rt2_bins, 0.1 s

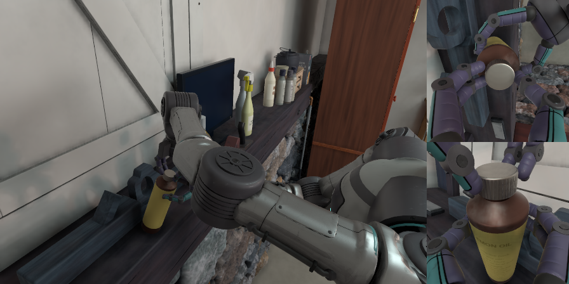R 477 49 134, 76 64 11, 61 -77 21, 43, tips 0 -27 96, 8 28 96, -8 27 96. L 466 48 175, 27 -8 -96, -95 14 -28, 24, tips 0 19 96, 8 -17 96, -8 -14 96. Camera 120 489 509, 43 -80 -42, -88 -47 1

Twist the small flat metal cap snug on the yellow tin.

0 128 128 128 128 128 128 170 128 128 128 128 128 128 128 128 128 128 128 128 128 128 128 173 128 130 128 128 126 128 128 124 128
